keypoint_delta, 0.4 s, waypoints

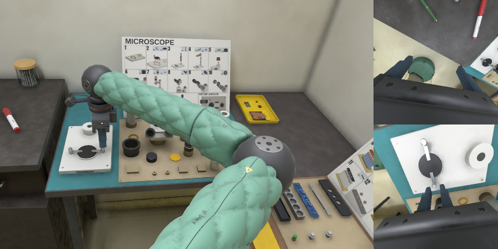R -203 620 730, -1 100 -1, -20 1 98, 22. L -581 425 595, 0 100 0, 90 0 44, 110. Camera 680, 6 59 81, 100 -10 0

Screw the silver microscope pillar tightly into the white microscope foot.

R531376587520501490483501515 L500500500500500499500500500
